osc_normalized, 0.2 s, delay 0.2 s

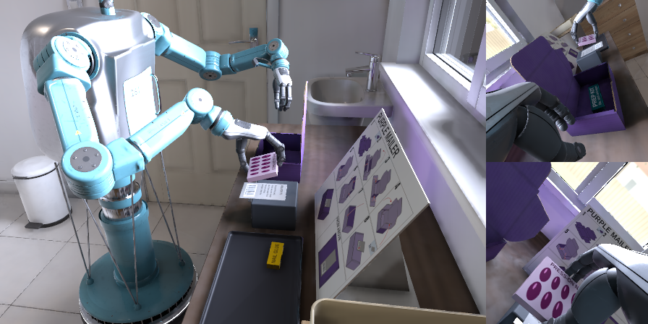R 542 -198 141, 28 2 -96, 96 8 28, 70, tips 16 3 125, 21 88 125, 4 88 125. L 543 257 136, -7 -23 -97, -48 86 -17, 30, tips 15 -24 125, 21 -69 126, 4 -70 126. Base. Camera 657 -1038 586, -17 87 -46, 98 18 -4

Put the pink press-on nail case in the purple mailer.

[-0.004, 0.321, -0.031, 0.005, 0.111, 0.004, -0.16, 0.000, 0.000, 0.000, 0.000, 0.000, 0.000, 0.000, 0.000, 0.000, 0.000, 0.000, 0.000, 0.000, 0.000, 0.000, 0.38, 0.000, 0.000, 0.000, 0.000, 0.000, 0.000, 0.000, 0.000, 0.000, 0.000, 0.000, 0.000]
